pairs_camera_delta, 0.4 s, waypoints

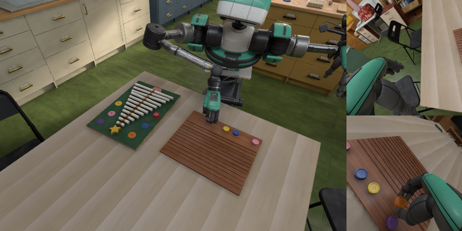R 191 13 983, 0 71 70, -17 69 -70, 21, tips 15 29 124, 24 65 125, 6 64 125, -9 40 60, -21 40 54. L 595 -116 763, -2 71 70, 8 -70 71, 96, tips 15 12 123, 21 -106 124, 4 -106 125, -13 -107 122, -28 -104 102. Base. Camera 760, 2 -71 -70

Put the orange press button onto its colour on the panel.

R: position x=-92 y=-6 z=-23 rotation rx=-0.1 ry=+2.6 rz=+3.2 grip=-14 thumb thumb_x=+2 thumb_y=+27 thumb_z=-10 index index_x=-2 index_y=-14 index_z=-5 middle middle_x=+0 middle_y=-12 middle_z=-5 ring ring_x=+0 ring_y=+1 ring_z=-3 little little_x=+0 little_y=+1 little_z=-2 | L: position x=+0 y=-1 z=+0 rotation rx=+0.0 ry=+0.0 rz=+0.0 | base forward=+0 left=+0 turn_left=+0.0
